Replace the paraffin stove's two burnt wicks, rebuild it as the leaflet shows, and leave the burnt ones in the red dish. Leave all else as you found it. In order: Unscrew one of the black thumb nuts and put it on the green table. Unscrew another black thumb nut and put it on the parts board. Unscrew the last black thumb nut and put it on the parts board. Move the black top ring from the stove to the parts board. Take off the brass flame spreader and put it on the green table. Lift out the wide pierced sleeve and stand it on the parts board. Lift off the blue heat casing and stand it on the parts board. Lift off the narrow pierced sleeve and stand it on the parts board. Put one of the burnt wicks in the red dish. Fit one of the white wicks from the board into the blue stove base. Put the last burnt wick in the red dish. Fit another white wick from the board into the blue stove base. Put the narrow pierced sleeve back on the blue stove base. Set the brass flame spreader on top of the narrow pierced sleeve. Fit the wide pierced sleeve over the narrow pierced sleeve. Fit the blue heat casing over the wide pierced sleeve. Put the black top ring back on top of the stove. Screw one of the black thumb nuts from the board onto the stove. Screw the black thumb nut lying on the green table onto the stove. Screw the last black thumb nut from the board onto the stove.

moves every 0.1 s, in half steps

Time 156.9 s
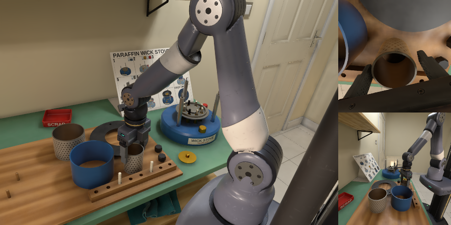C531 R486648414500600500556500583082e529521388

R502454501
R503432502500506500500
R507418504500514500500
R516410515500518500500
R525406531500522500494
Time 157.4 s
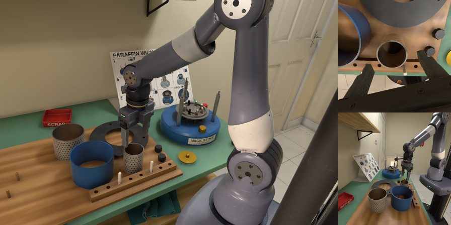C531 R487629415500600501563500578082e541515381

R537418546498526499500
R545432556498528499494
R545452556500530500494
R546466554500536500494
R546476557500538500494
